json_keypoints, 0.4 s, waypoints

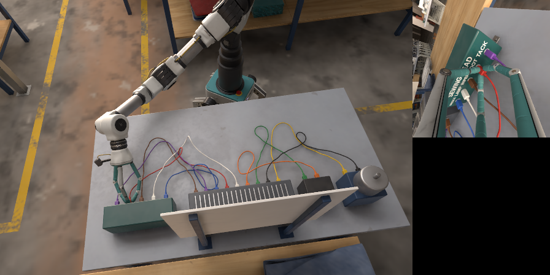R 63 -1037 55, 45 -65 -61, -35 50 -79, 10, tips 0 -10 198, 11 4 199, -11 5 199. Base. Camera 506 -1121 1039, -27 40 -87, 88 47 -6
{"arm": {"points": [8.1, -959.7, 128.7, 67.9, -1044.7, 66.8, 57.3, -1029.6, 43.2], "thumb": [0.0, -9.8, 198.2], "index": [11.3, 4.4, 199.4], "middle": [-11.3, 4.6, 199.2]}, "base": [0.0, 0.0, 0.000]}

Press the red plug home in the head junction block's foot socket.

{"arm": {"points": [11.2, -965.3, 130.9, 73.6, -1054.0, 74.8, 57.6, -1031.4, 39.3], "thumb": [0.0, 11.6, 189.7], "index": [-21.9, -11.5, 183.4], "middle": [21.0, -10.4, 183.3]}}
